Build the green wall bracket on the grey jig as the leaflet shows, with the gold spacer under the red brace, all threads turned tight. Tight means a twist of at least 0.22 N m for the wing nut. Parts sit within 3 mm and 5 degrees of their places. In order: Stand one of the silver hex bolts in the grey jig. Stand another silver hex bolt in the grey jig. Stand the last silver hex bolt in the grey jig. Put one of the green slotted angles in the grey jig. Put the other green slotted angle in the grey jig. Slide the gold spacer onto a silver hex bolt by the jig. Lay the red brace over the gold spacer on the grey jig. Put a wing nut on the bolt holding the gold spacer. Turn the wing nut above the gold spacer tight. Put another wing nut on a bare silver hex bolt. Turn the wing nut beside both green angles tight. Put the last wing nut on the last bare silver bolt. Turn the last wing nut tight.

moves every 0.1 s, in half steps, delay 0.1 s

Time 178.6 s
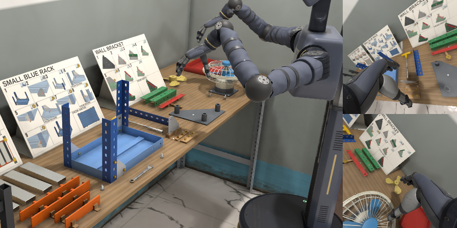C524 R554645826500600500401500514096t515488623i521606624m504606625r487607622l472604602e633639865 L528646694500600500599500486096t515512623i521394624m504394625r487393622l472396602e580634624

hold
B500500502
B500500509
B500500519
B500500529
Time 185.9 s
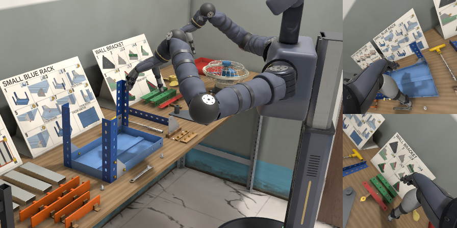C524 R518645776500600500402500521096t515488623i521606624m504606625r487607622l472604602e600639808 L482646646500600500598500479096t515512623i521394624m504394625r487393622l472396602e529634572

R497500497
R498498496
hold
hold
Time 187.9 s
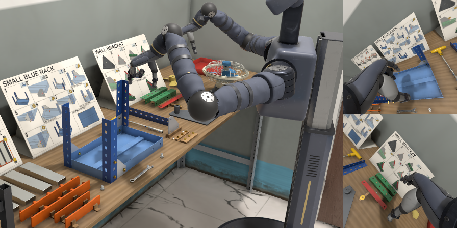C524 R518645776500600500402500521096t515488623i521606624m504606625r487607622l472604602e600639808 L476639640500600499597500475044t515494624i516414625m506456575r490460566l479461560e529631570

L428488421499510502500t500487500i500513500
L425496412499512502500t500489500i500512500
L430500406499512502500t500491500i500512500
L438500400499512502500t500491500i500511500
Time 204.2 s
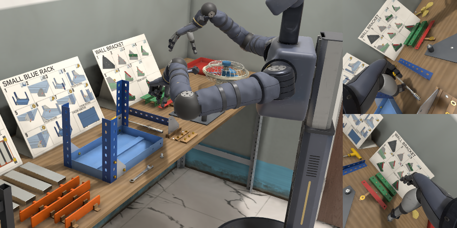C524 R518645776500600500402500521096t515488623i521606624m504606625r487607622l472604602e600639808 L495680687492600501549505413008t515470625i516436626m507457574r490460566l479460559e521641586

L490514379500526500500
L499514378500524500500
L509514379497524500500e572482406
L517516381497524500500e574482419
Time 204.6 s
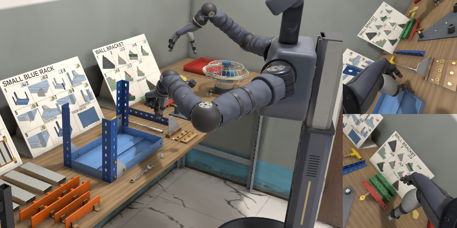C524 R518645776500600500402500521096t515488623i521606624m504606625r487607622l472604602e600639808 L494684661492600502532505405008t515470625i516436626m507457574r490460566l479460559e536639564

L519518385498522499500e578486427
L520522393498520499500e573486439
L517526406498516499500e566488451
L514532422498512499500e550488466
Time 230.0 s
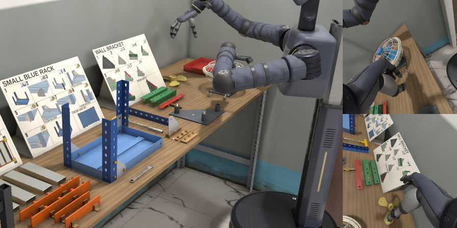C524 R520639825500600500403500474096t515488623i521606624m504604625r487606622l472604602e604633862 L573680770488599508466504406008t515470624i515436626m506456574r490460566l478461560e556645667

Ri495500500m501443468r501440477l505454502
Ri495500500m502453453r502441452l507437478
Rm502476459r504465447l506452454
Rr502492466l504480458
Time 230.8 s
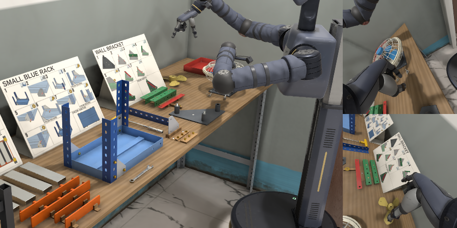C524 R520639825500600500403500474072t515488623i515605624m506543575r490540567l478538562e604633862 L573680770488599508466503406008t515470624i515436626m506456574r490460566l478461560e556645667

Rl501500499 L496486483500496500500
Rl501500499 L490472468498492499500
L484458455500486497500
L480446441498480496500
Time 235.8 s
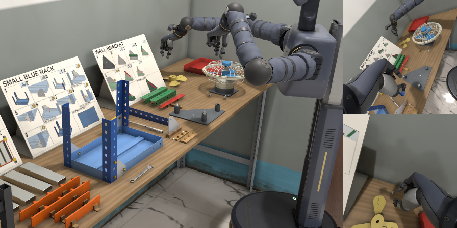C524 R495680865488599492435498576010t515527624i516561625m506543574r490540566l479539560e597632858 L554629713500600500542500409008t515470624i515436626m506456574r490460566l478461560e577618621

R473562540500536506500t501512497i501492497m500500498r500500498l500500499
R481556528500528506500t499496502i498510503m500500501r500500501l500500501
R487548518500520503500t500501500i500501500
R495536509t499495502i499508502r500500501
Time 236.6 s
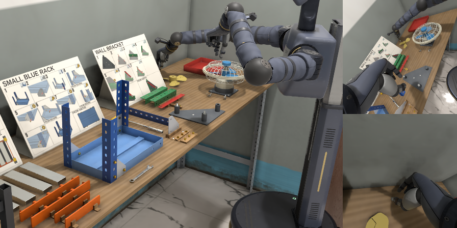C524 R490698874483598496458497591008t515530624i515563625m506544574r490540566l479539560e589639850 L554629713500600500542500409008t515470624i515436626m506456574r490460566l478461560e577618621

R501510496
R502520491
R501528493
R500528497
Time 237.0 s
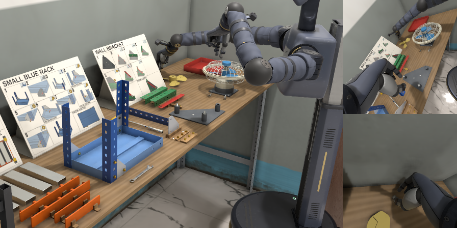C524 R490701873483598496458497591009t515530624i515563625m506544574r490540566l479539560e589641849 L554629712500600500542500409008t515470624i515436626m506456574r490460566l478461560e577618621

R500522500e494504495
R501516498
hold
hold
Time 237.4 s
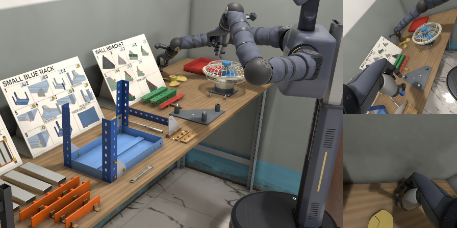C524 R490705873483598496458497591009t515530624i515563625m506544574r490540566l479539560e588642848 L554629712500600500542500409008t515470624i515436626m506456574r490460566l478461560e577618621

R500500500
hold
Rt500504500i500497500
Rt500505500i500496500
Rt500505500
Rt500504500i501496500
Rt500504500i501496500
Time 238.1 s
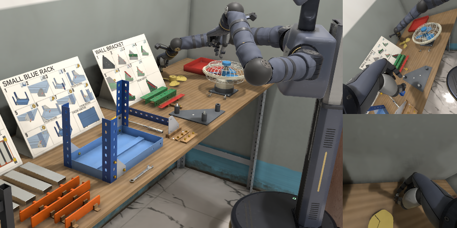C524 R490705873483598496458497591002t515535624i516560625m506543574r490540566l479539560e588642848 L554629712500600500542500409008t515470624i515436626m506456574r490460566l478461560e577618621

Rt500504500
Rt500504500i500496500
Rt500502499i500498499
Rt500505498i500495498m500500497r500500498l500500498
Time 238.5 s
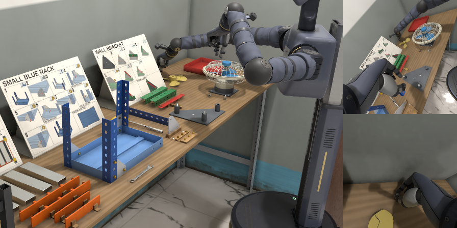C524 R490705873483598496458497591000t515537625i516557626m506543574r490540566l479539560e588642848 L554629712500600500542500409008t515470624i515436626m506456574r490460566l478461560e577618621

Ri501495498r500500497l501500497
Rt501506498i501494498m500500497
R500492500500502500500m500500497r500500497l501501497
R500484500m500500497r500500497
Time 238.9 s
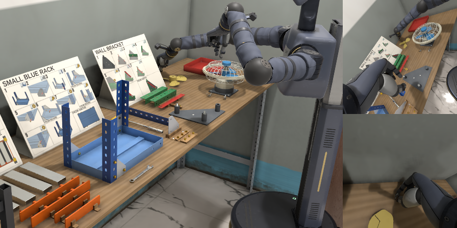C524 R490705873483598496458497591000t515538624i516556625m506544571r490540563l479539557e588641848 L554629713500600500542500409008t515470624i515436626m506456574r490460566l478461560e577618621

R500482500m500500497l500500498
R502484501m500500497r500501498l500501498
hold
hold
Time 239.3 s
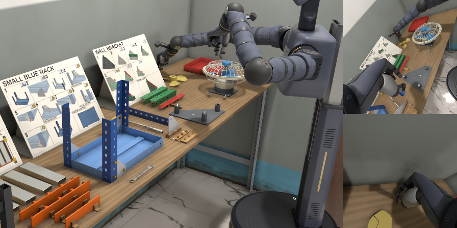C524 R490701873483598496459497591000t515538624i516556625m507544568r490541560l479540554e588640849 L554629712500600500542500409008t515470624i515436626m506456574r490460566l478461560e577618621

hold
R501484496500494500500
R506468490500490500500
R515456476500484500500
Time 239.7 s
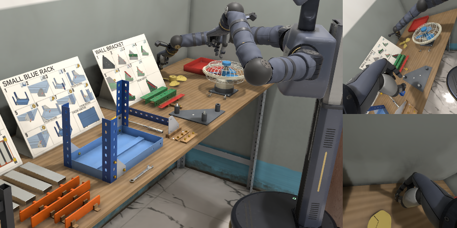C524 R490699872483598496456497590000t515538624i516556625m507544567r490541560l479541554e590639851 L553629713500600500542500409008t515470624i515436626m506456574r490460566l478461560e577618621

R525456461500478500500
R535458440500470500500
R545466423500462500500e557476544
R552476411500456500500
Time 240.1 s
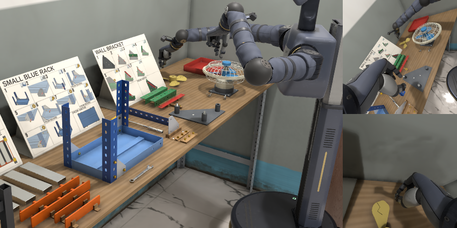C524 R496691862484598493441496580000t515538624i516556625m507544567r490541560l479541554e600635859 L554629713500600500542500409008t515470624i515436626m506456574r490460566l478461560e577618621

R556484406498452499500
R555492405498448499500
R553496406498446499500
R553496406497444500500
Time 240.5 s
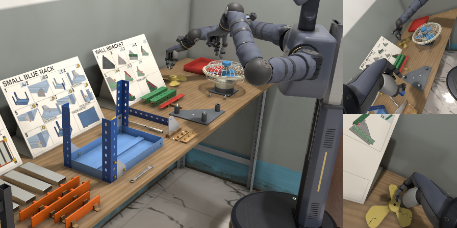C524 R508687842487599488416496555000t515538624i516556625m507544567r490541560l479541554e610633866 L554629712500600500542500409008t515470624i515436626m506456574r490460566l478461560e577618621

R553496406497444500500
R555498408500442500500
R552500408500442500500e519494508
R551498409498442499500e513492506
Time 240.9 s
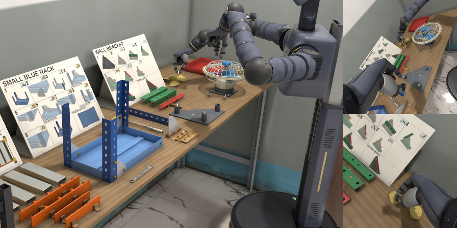C524 R518687825492598485402495521000t515538624i516556625m507544567r490541560l479541554e616633868 L554629712500600500542500409008t515470624i515436626m506456574r490460566l478461560e577618621

R551498409498442499500e506496502
R551498409498442499500e496496499
R552498408499442502500
R551496407499442502500
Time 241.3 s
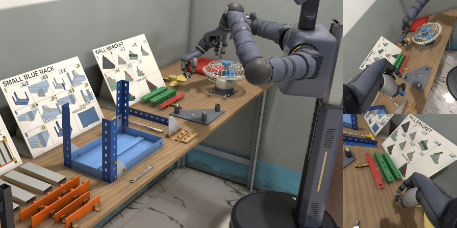C524 R531686803500598483404496474000t515538624i516556625m507544567r490541560l479541554e616632868 L554630712500600500542500409008t515470624i515436626m506456574r490460566l478461560e577619621

R551496407498444499500
R553498406498444499500
R555498405500446500500
R555498405500448500500
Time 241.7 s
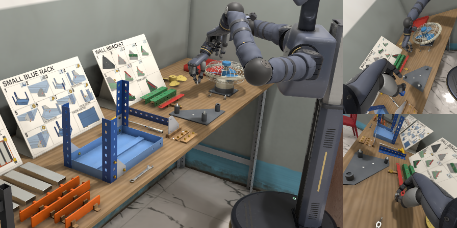C524 R542686783507598484422495437000t515538624i516556625m507544567r490541560l479541554e609633865 L554629713500600500542500409008t515470624i515436626m506456574r490460566l478461560e577618621

R553500403498450499500e447504470
R553504406498454499500e443504465
R550506411500458500500e443508462
R546512421500466500500e449512462
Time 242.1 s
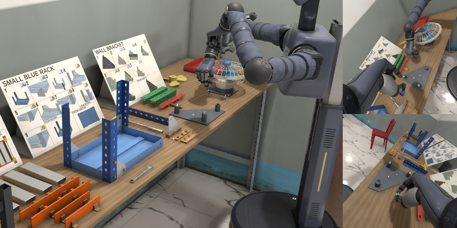C524 R554686763512598487449495414000t515538624i516556625m507544567r490541560l479541554e598635858 L554629712500600500542500409008t515470624i515436626m506456574r490460566l478461560e577619621

R539516433500472500500
R530524449498478499500
R519530466497484500500
R509528484499492502500
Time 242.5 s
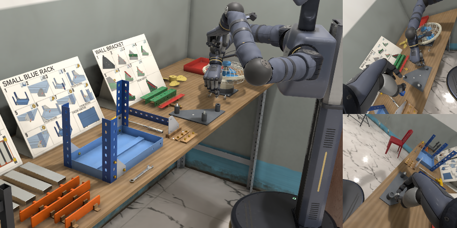C524 R562690750515598490467495406000t515538624i516556625m507544567r490541560l479541554e590638851 L554629712500600500542500409008t515470624i515436626m506456574r490460566l478461560e577618621

R504522495
R501512498500500500500
hold
hold
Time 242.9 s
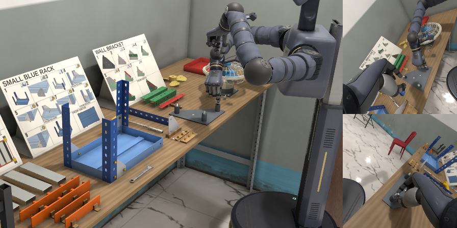C524 R562694749515598490470495405000t515538624i516556625m507544567r490541560l479541554e590640850 L554629713500600500542500409008t515470624i515436626m506456574r490460566l478461560e577618621

hold
R499500502
R499504502
R500506500
R500506500498498499500
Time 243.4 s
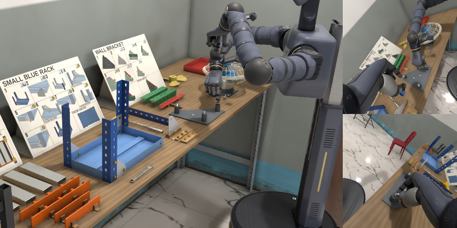C524 R562695749515598490469495405000t515538624i516556625m507544567r490541560l479541554e590640850 L554629712500600500542500409008t515470624i515436626m506456574r490460566l478461560e577618621

R500506500
R500506500500500500500
R500506500
hold
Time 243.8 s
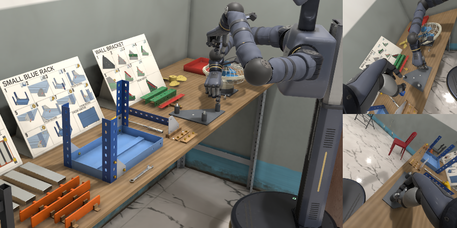C524 R562696749515598490470494405000t515538624i516556625m507544567r490541560l479541554e590641850 L554629712500600500542500409008t515470624i515436626m506456574r490460566l478461560e577618621

R500502500
hold
hold
Rt500504499i501495499r500501499
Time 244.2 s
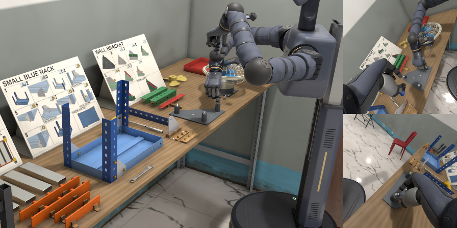C524 R562696749515598490470495405000t515538624i516556625m507544567r490541560l479541554e590641850 L554629712500600500542500409008t515470624i515436626m506456574r490460566l478461560e577618621

Rt500501500i500498500r500500499
Rt500499500i500501500r500499500
Rt500498500i500502500r500500501
Rt500497500i499504500
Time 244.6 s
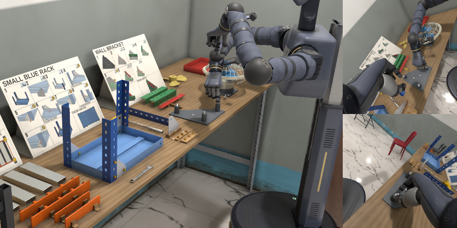C524 R562696749515598490470495405000t515537624i516557625m507544567r490541559l479541553e590641850 L554629712500600500542500409008t515470624i515436626m506456574r490460566l478461560e577618621

Rt500496500i499505500
Rt500496500i499504500m500500502r500500501l500499501
Rt500496500m500499503r500500502l500498503
Rm500498504r500500503
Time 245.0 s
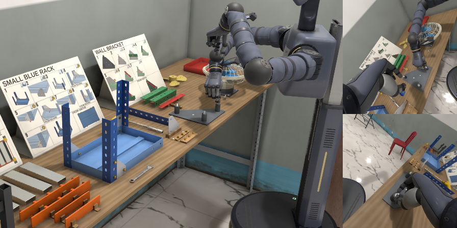C524 R562696749515598490470495405005t515533624i515562625m507544568r490541560l479540554e590641850 L554629712500600500542500409008t515470624i515436626m506456574r490460566l478461560e577618621

Ri500501500m500499504r499500503l501499503
R500498500m500500502l500500502
R500486500m500500502r500500502
R500472500m500501502l500500502
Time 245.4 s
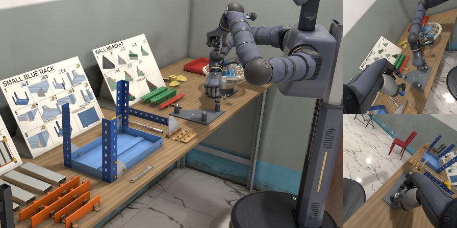C524 R562695749515598490470495405007t515531624i515563625m507542572r490541564l478539558e590641850 L554629712500600500542500409008t515470624i515436626m506456574r490460566l478461560e577618621

R502470501r500500502
R503476500r500499501
Rr500499501
R500496500
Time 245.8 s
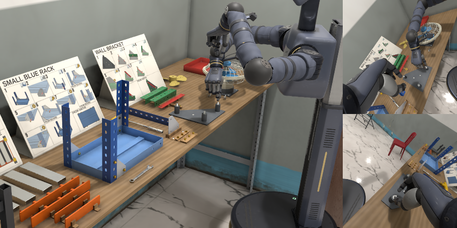C524 R562690749515598490470495405007t515531624i515563625m507543574r490540566l479539559e590639851 L554629712500600500542500409008t515470624i515436626m506456574r490460566l478461560e577618621

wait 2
Lt500501501i500498501m500500501
Rm499500501 Lt500510502i500488502m500499510
Lt500525502i503474501m499488532
Lt500535499i507467499m497459547
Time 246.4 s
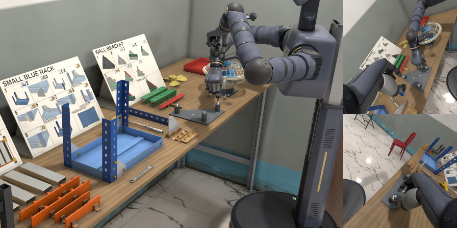C524 R562690749515598490470495405007t515531624i515563625m506543574r490540566l479539559e590639851 L554629712500600500542500409024t515479626i515424628m506456587r490460566l478461560e577618621

Lt500533497i506472497m499443539
Li506483497m501457519
Li503492498m502475502
Lm502488499
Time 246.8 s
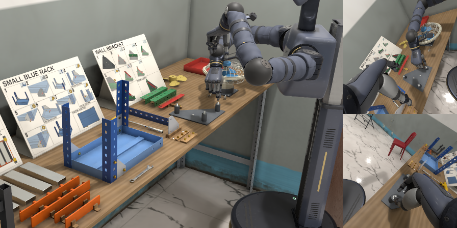C524 R562690749515598490470495405007t515531624i515563625m506543574r490540566l479539559e590639851 L554629712500600500542500409096t515511623i523395625m505402626r490460566l478461560e577618621

hold
R499494504 L496504505t500489501i500510501m500510500
R499484517502502501500 L487512515500498500500t500484501i500512501
R498472533500504503500 L477524527500494500500t500485501i500513500m500512500
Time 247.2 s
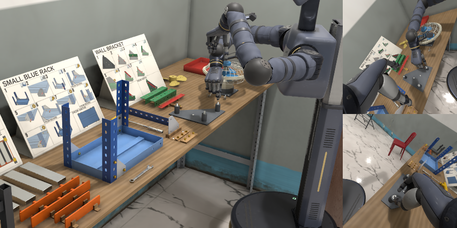C524 R562689750515598490470495405007t515531624i515563625m506543574r490540566l479539559e591638852 L552630714500600500543500410084t515503624i523403626m506404625r490460566l478461560e576619622

R501460548502506504500 L466534540502492501500t500488500i500511500m500512500
R501448564505510504500e549462544 L455544553502490501500t500487500i500512500m500512500
R499434575506514505500 L444554563502484501500t500487500i500513500m500512500e463510547
R500428584506516505500 L438560570503480503500t500489500i500512500m500511500
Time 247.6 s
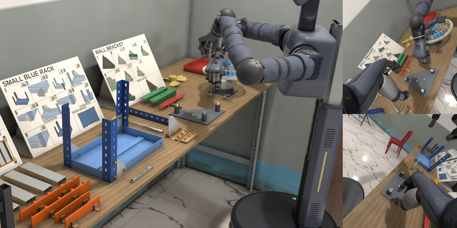C524 R562678763510599492463496407007t515531624i515563625m506543574r490540566l479539559e601631860 L543640724500600500550500413054t515487624i523418625m506418625r490460566l478461560e570621630

R500422589506518508500 L434564575503480503500t500498500i500501500m500502500
R500422592506518508500 L432568576503478503500t501487498i500506500m500507499r500500498l500499498
R500422589508518506500 L431568578505476504500t500498500i500503500m500503500r500500501l501500500
R499430581509516505500 L431568578505474504500t501489498i500508499m500507499r500500499l501500499
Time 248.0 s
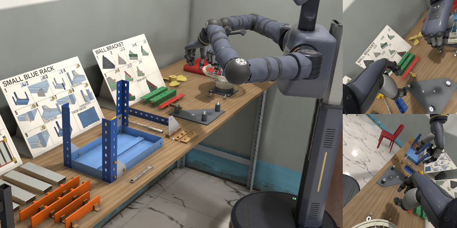C524 R562662782504600495451497413007t515531624i515563625m506543574r490540566l479539559e618625869 L529654740498600502563503423036t516476624i523425625m506426625r490460565l479461559e561627644

R499438572507512504500 L431568578503474505500t499504501i500501500m500500501r500500501l500500501
R498448561505510504500 L430568577502474504500
R498458548503508503500 L430570577502476504500l500500501
R500468537504504501500 L432570576505478504500m500499500e484526586
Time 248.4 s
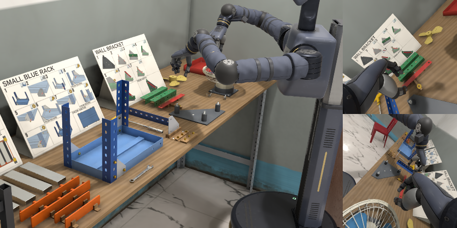C524 R561650796500600498444499417007t515531624i515563625m506543574r490540566l479539559e627622872 L514668757496600503576505435038t515479625i523427625m506426626r490460566l478461559e555633662

R499476526503502500500 L438572570505478504500t500501500
R498486514500502500500 L443568561502480504500
R500494506 L452564554502484504500
L462558541502488504500
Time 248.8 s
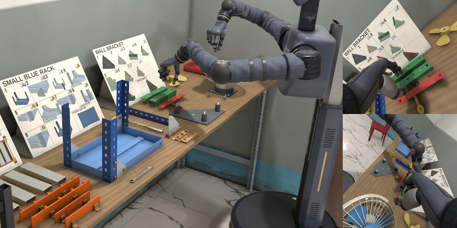C524 R561647800500600499443500418007t515531624i515563625m506543574r490540566l479539559e629622872 L502683771494600504584507446039t515480625i523426625m506426625r490460566l479461560e554639679

L475554526500492503500
R498500499 L486544514502494501500
L495532506
L499520502
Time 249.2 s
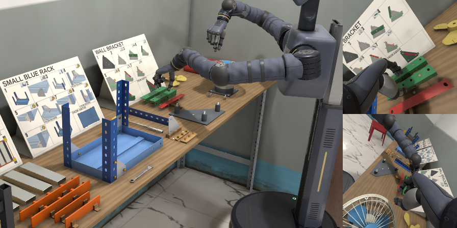C524 R561647800500600499443500418007t515531624i515563625m506543574r490540566l479539559e629622872 L498692775493600504586508450039t515480625i523426625m506426625r490460566l479461560e556644686

hold
L500502500
hold
hold
L509506492
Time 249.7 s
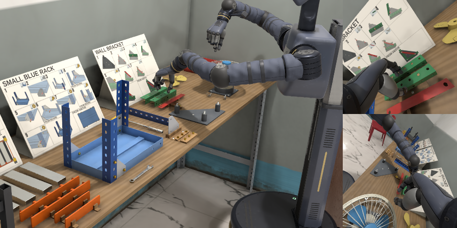C524 R561647800500600499443500418007t515531624i515563625m506543574r490540566l479539559e629622872 L498694775493600505586509450039t515480625i523426625m506426625r490460566l479461560e556645686

L519512487
L522518487
L519520487
L512520492498502499500e501504490
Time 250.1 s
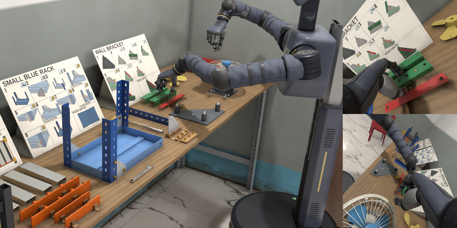C524 R561647800500600499443500418007t515531624i515563625m506543574r490540566l479539559e629622872 L502697772493600505586509450039t515480625i523426625m506426625r490460566l479461560e556647682

L504516498e501502498
L500508500e500500503
L500508500500500500500
hold
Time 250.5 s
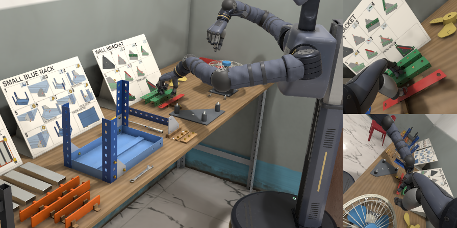C524 R561647800500600499443500418007t515531624i515563625m506543574r490540566l479539559e629622872 L502698772492600505586509449039t515480625i523427625m506427625r490460566l479461560e556647682

hold
L500500500i501499500
L496496502
L486494507
L480496512
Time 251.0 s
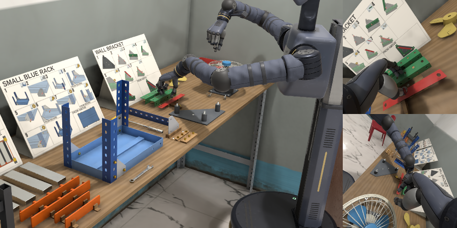C524 R561647800500600499443500418007t515531624i515563625m506543574r490540566l479539559e629622872 L502698772493600504586509449039t515480625i524426625m506426625r490460566l479461560e556647683

L482504511
L488512508
L495512503
L499508502
